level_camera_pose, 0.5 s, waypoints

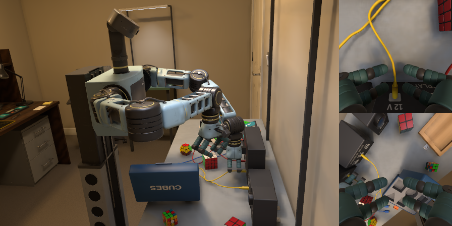R 115 483 907, 0 100 0, -85 0 -52, 23, tips 19 -20 109, 19 20 109, -19 20 109, -19 -20 109. L 233 663 1083, 0 100 0, 20 0 98, 23, tips 19 20 109, 19 -19 109, -19 -19 109, -19 20 109. Base. Camera 701, -2 32 95, 100 8 0
R529621477500600500415500448023t500500500i500500500m500500500r500500500 L558666521500600500520500598023t500500500i500500500m500500500r500500500 B500500500

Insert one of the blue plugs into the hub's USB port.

R522624489500600500475500403023t500500499i500501500 L554651523501600500530500595023i500499500r500501500
